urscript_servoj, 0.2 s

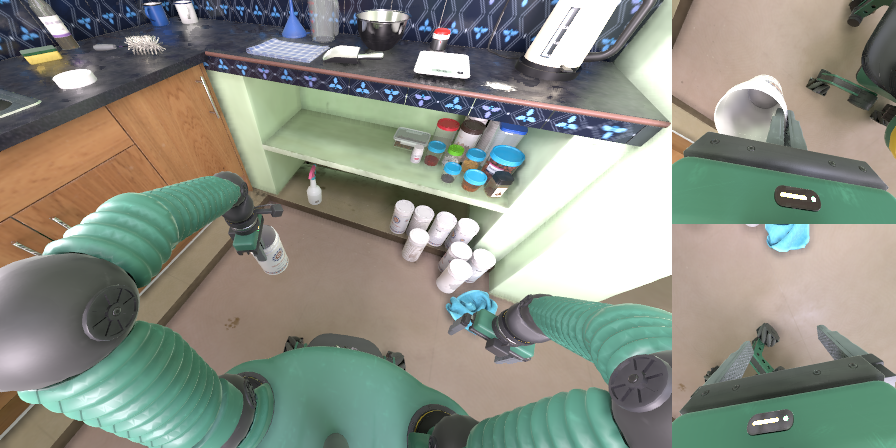R joints -1 5 -36 142 5 34 -13, 275 -344 430, 0 0 -100, -45 -89 0, 110. L joints 39 7 28 116 -3 58 -87, 405 270 531, 0 0 -100, -98 -20 0, 4. Torso joints 123. Base. Head 8 52. Camera 107 9 1104, 61 9 -79, 14 -99 0
servoj([-0.0123, 0.0862, -0.6260, 2.4828, 0.0908, 0.5882, -0.2240]) # right
rq_move(0) # right
servoj([0.6774, 0.1237, 0.4933, 2.0218, -0.0606, 1.0064, -1.5215]) # left
rq_move(245) # left
set_torso([0.123])
set_base([0.000, 0.000, 0.0000])
set_head([0.1406, 0.9060])

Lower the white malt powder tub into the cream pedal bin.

servoj([-0.0108, 0.0834, -0.6269, 2.4846, 0.0915, 0.5871, -0.2269]) # right
servoj([0.6777, 0.1203, 0.4936, 2.0235, -0.0595, 1.0061, -1.5221]) # left
rq_move(255) # left
set_base([-0.028, 0.048, 0.0723])
set_head([0.1393, 0.9059])
